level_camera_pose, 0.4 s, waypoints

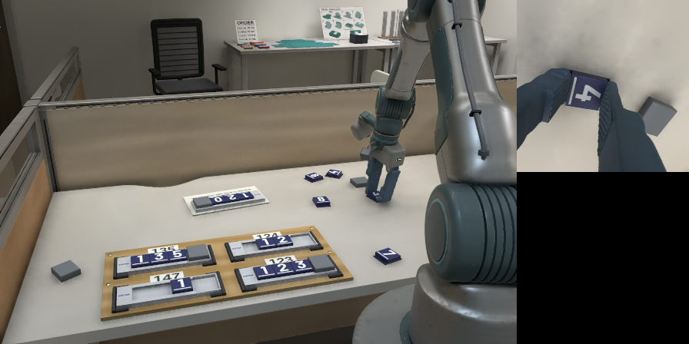R 299 514 1129, -8 99 15, -43 -17 89, 35. Base. Camera 532, 0 38 93, 100 0 0
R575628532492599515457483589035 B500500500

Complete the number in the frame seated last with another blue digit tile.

R569618526493599515458484589027
